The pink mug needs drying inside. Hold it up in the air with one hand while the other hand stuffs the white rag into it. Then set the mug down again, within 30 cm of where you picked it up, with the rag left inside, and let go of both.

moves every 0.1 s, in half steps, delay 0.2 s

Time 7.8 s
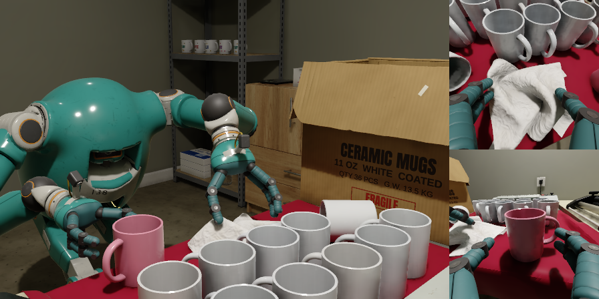C514 R457586431581510442442500419099t500442645i512558647m488558647e346614483 L512589453524576439407500463100t500559646i512442647m488442647e508562559

R533504477 L507524481t500497500i500504500m500504500
R519502488 L503514489t500497500i500504500m500504500
Lt500497500i500504500m500504500
Lt500497500i500504500m500504500
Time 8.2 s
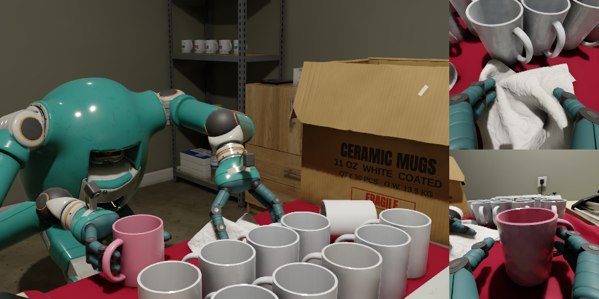C514 R465588425581509442442500419099t500442645i512558647m488558647e353614481 L514595449523576439407500464092t500556646i512447647m488447647e505564557

Lt500497500i500504500m500504500
Lt500496500i500504500m500504500
Lt500496500i500504500m500504500
Lt500496500i500504500m500505500
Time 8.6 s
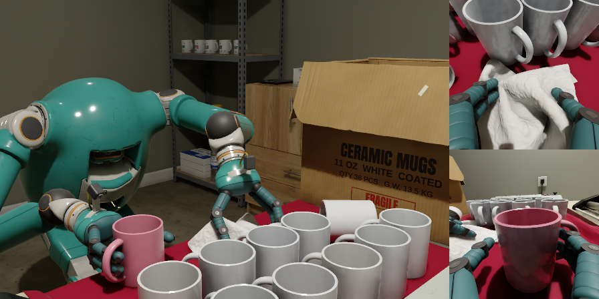C514 R465588425581509442442500419099t500442645i512558647m488558647e353614481 L514595448523576439407500464085t500553646i512451647m488451647e505564557

Lt500497500i500505500m500505500
Lt500497500i500505500m500505500
Lt500497500i500505500m500505500
Lt500496500i500505500m500505500
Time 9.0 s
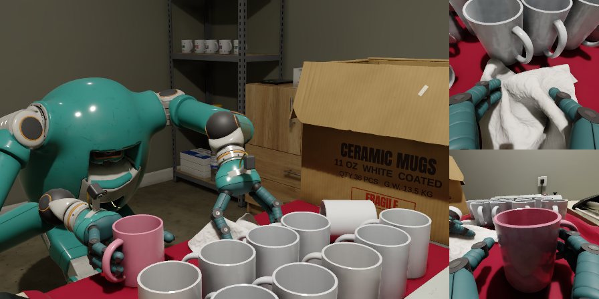C514 R465588425581509442442500419099t500442645i512558647m488558647e353614481 L514595448523576439407500464075t500549646i512456647m488456647e505564557

Lt500496500i500505500m500505500
Lt500496500i500505500m500505500
Lt500495500i500505500m500505500
Lt500495500i500505500m500505500
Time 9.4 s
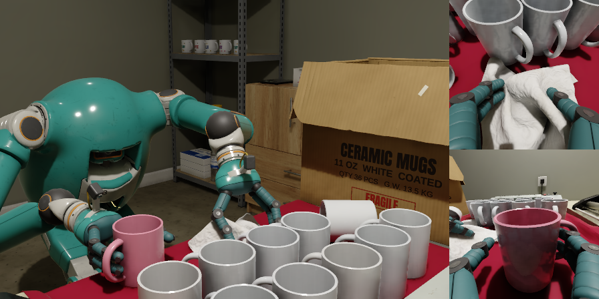C514 R465588425581509442442500419099t500442645i512558647m488558647e353614481 L514595448523576439407500464066t500545646i512462647m488461647e505564557

Lt500495500i500505500m500505500
Lt500495500i500505500m500505500
Lt500495500i500505500m500505500
Lt500495500i500506500m500505500
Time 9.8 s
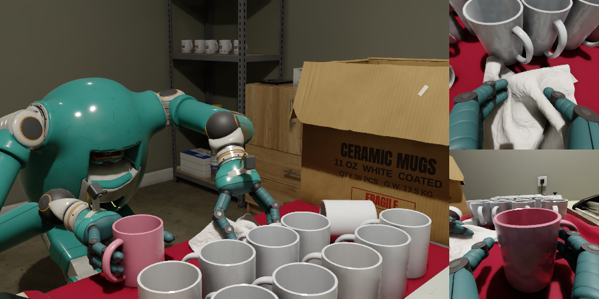C514 R465588425581509442442500419099t500442645i512558647m488558647e353614481 L514595448523576439407500464055t500539646i512467647m488467647e505564557

Lt500495500i500506500m500506500
Rt500504500i500497500m500497500 Lt500495500i500506500m500506500
Rt500506500i500495500m500495500 Lt500495500i500506500m500506500
Ri500495500m500495500 Lt500495500i500506500m500506500
